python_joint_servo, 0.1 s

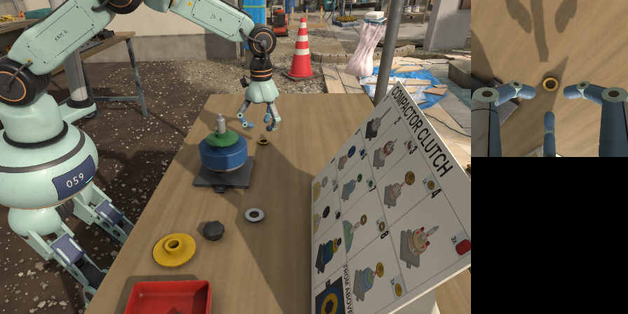R joints -28 45 67 -6 59 3, 533 296 58, 0 0 -100, 89 46 0, 47, tips 0 -32 132, 27 16 132, -28 16 133. Torso joints 216. Base. Camera 837 -500 480, -38 76 -52, 91 42 -6
arm.servo_j([-0.492, 0.777, 1.169, -0.096, 1.038, 0.057])
arm.gripper.move(0.047)
arm.move_thumb(0.000, -0.032, 0.132)
arm.move_index(0.027, 0.016, 0.132)
arm.move_middle(-0.028, 0.016, 0.133)
torso.move(0.216)
base.move(0.000, 0.000, 0.000)

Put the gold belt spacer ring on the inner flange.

arm.servo_j([-0.491, 0.785, 1.170, -0.096, 1.030, 0.057])
arm.move_index(0.027, 0.016, 0.133)
